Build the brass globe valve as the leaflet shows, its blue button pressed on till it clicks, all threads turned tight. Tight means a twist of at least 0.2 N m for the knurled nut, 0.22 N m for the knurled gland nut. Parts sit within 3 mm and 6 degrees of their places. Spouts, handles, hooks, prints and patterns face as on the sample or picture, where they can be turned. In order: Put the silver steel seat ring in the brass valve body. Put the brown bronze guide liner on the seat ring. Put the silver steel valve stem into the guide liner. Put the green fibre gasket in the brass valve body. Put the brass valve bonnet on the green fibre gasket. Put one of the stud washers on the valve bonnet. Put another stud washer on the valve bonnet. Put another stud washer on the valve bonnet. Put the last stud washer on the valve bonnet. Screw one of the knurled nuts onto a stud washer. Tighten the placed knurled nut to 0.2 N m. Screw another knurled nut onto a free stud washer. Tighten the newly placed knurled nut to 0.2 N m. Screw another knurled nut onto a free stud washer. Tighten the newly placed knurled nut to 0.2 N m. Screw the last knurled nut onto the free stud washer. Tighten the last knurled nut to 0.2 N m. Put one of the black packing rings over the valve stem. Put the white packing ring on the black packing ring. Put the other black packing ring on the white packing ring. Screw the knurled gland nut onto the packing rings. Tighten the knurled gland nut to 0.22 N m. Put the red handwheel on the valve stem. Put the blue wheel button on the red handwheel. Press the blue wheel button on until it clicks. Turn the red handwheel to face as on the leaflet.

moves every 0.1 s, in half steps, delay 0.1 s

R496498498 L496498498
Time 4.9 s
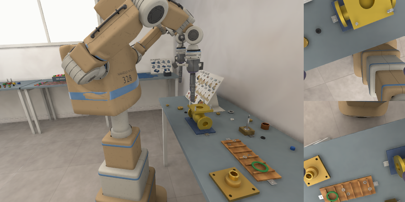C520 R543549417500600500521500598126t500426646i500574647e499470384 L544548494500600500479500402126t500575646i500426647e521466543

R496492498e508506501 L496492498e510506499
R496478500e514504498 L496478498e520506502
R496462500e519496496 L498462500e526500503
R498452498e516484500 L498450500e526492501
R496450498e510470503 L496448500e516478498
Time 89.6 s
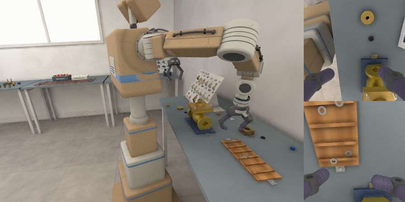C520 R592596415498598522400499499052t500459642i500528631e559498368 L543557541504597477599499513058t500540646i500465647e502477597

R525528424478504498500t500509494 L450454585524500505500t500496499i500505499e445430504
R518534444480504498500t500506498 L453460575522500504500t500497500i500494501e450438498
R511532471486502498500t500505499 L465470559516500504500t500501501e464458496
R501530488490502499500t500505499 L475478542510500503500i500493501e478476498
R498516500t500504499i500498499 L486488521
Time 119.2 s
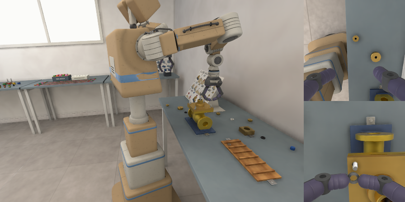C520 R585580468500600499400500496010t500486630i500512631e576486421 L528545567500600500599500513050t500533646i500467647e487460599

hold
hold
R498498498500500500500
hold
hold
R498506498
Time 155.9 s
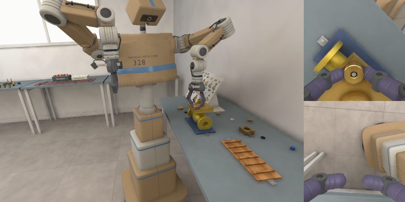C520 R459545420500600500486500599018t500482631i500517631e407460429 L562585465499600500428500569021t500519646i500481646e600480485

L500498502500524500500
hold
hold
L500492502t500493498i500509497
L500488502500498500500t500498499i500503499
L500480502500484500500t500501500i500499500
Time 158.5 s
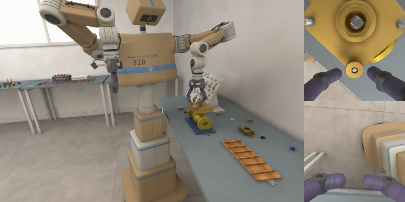C520 R459545420500600500486500599018t500482631i500517631e407460429 L562581465499600500587501451033t500525646i500476646e604485487

L500496502500386500500e500506500
L500498504500388500500
L500498504500384500500
L498498504500388500500
L500498502502386500500e494490497
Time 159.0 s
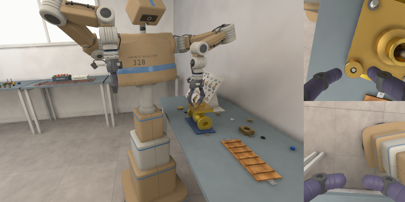C520 R459545420500600500486500599018t500482631i500517631e407460429 L562581465499600500591501542033t500525646i500476646e605488487

L500498502502384500500
L500498502500392500500e498496500
L500510504500418500500
L500520502500446500500t500495500i500504500
L500518502500472500500
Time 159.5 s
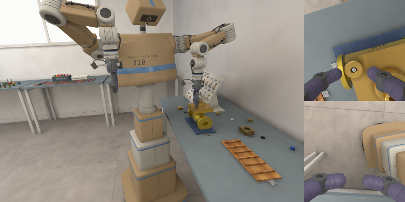C520 R459545420500600500486500599018t500482631i500517631e407460429 L562581465499600500513500599033t500525646i500476646e604487487

L500508502500494500500t500495500i500504500
L500500504500516500500t500499500i500501500
L500498504498536500500t500491497i500512496
L500498502498566500500t500484494i500523491
L498498502500594500500t500482492i500527488
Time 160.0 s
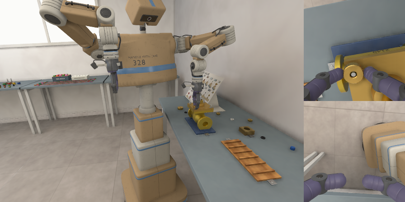C520 R459545420500600500486500599018t500482631i500517631e407460429 L562585465499600500507500600023t500519646i500479646e604490487

L498496502500606500500t500485493i500525489e491488495
L498496504500610500500t500485494i500523491
L498496504500608500500t500486495i500522492
L498496504500610500500i500521492
L497498506500610500500t500487495e496486498
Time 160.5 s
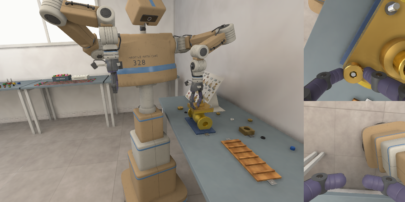C520 R459545420500600500486500599018t500482631i500517631e407460429 L562585465500600500584500554021t500518645i500480646e603488486

L497498506500608500500t500487495i500519493
L497496506500610500500t500488496i500518494
L499498506500608500500t500489496i500517494
L499498506500610500500i500516494e498486500
L499498506500608500500t500490496i500514495
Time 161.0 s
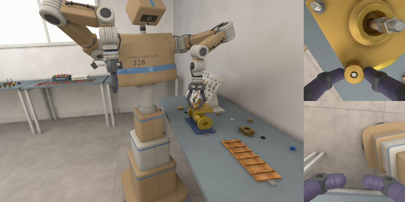C520 R459545420500600500486500599018t500482631i500517631e407460429 L562585465500600500591500458021t500519646i500481646e602485485

L501498506500610500500i500513495
L501498506500608500500t500491497
L501498506500610500500e492488497
L502498504500608500500t500490497
L502498504500610500500t500489496
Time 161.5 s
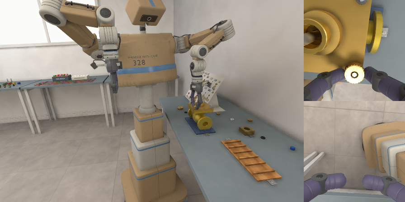C520 R459545420500600500486500599018t500482631i500517631e407460429 L562585465500600500515500401022t500520646i500481646e600482485

L502498504500610500500
L502498504500608500500e492488497
L502498504500608500500
L502498502498608500500i500513495e502506500
L502498502498608500500t500489496i500514495
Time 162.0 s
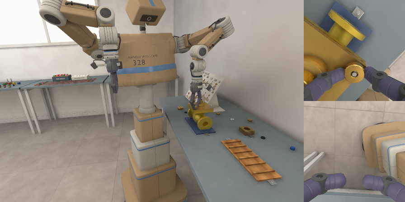C520 R459545420500600500486500599018t500482631i500517631e407460429 L562585465500600500425500434021t500519646i500481646e599479484

L502498502500610500500
L502498502500610500500
L500496502500610500500e502504500
L500496502500610500500
L500498502500608502500
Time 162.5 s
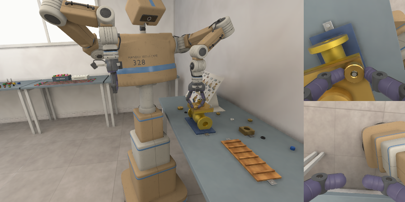C520 R459545420500600500486500599018t500482631i500517631e407460429 L562585466500600500404500528021t500519646i500481646e599480485

L500498502498600502500
L498496502498564500500
L498496502500524500500
Lt500493498i500509497
Lt500494498i500508498
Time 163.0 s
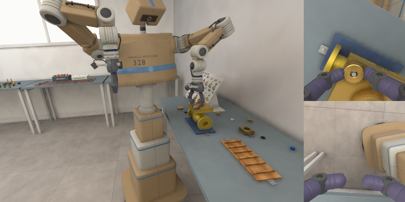C520 R459545420500600500486500599018t500482631i500517631e407460429 L562585465500600500443500582021t500519646i500481646e599480485

Lt500495498i500507498
L500494502t500498499i500503499
L500488502500498500500t500501500i500499500
L500480502500484500500t500503500i500497500
L500476502500464500500t500504500i500496500
L500482502500430500500i500498500
